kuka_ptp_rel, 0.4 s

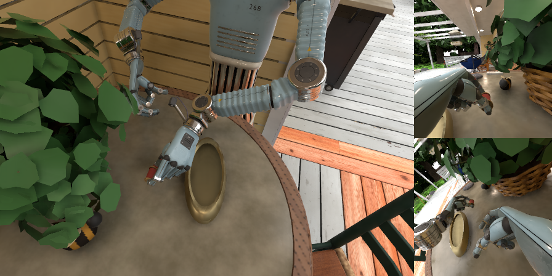R joints -19 55 0 125 81 -38 53, 377 -190 849, -13 93 -35, 90 -4 -44, 60, tips 16 50 128, 25 127 127, 6 127 127, -10 63 72, -21 60 63. L joints 65 24 -90 84 -14 -61 143, 620 -95 802, 29 -54 -79, -96 -20 -21, 16, tips 17 -61 128, 16 -117 127, 7 -69 80, -9 -61 61, -21 -61 53. Torso joints 369. Camera 925 118 1372, -64 -15 -75, -30 95 7

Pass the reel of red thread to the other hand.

R: PTP_REL {A1 4.43, A2 -1.22, A3 -2.99, A4 -1.16, A5 2.29, A6 -1.90, A7 2.90}
R: GRIP(60.5)
L: PTP_REL {A1 1.06, A2 14.13, A3 -2.45, A4 15.95, A5 -5.22, A6 12.00, A7 -0.30}
L: GRIP(1.2)
L: SET_ring({ring_x -0.6, ring_y -1.6, ring_z -1.2})
L: SET_little({little_x -0.3, little_y -1.1, little_z -1.4})
SET_torso({t1 -0.8})
